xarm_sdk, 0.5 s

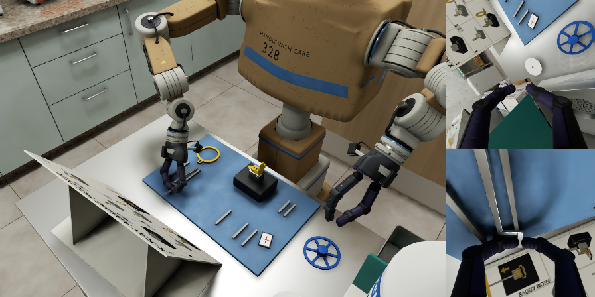R 516 -70 21, 47 25 -85, 11 93 34, 3, tips 0 -11 129, 0 9 130. L 432 353 217, 66 -14 -74, -60 49 -63, 17, tips 0 17 146, 0 -16 146. Base. Camera 864 452 768, -53 -49 -69, -68 74 0
right.set_servo_cartesian([515.8, -70.5, 21.1, 158.1, 24.1, 164.0])
right.set_gripper_position(19)
right.move_thumb(0.0, -10.7, 129.2)
right.move_index(0.0, 8.7, 129.8)
left.set_servo_cartesian([432.0, 352.9, 217.2, -139.4, 13.9, -118.0])
left.set_gripper_position(112)
left.move_thumb(0.0, 17.0, 146.1)
left.move_index(0.0, -16.3, 146.3)
base.move(0.0, 0.0, 0.0)

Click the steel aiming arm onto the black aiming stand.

right.set_servo_cartesian([509.1, -72.9, 47.8, 158.1, 24.1, 164.0])
right.set_gripper_position(0)
right.move_thumb(0.0, -1.7, 124.4)
right.move_index(0.0, -4.4, 122.8)
left.set_servo_cartesian([431.9, 352.8, 217.2, -139.4, 13.9, -118.0])
left.set_gripper_position(109)
left.move_index(0.0, -16.0, 146.2)
base.move(0.2, 0.1, 0.0)
